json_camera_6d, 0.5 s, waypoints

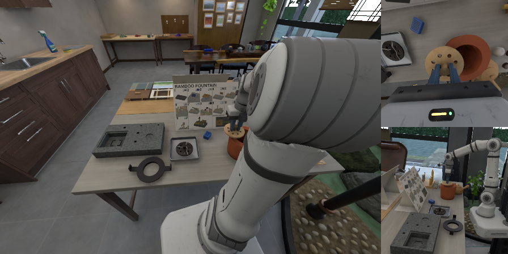R 216 6 618, -1 73 68, 100 -3 4, 21. Base. Camera 606, 0 -73 -68
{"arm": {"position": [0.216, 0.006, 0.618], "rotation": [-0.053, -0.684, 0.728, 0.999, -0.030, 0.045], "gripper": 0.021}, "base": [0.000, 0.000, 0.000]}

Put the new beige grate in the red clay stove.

{"arm": {"position": [0.281, 0.023, 0.626], "rotation": [-0.030, -0.678, 0.734, 1.000, -0.018, 0.024], "gripper": 0.000}, "base": [0.000, 0.000, 0.000]}
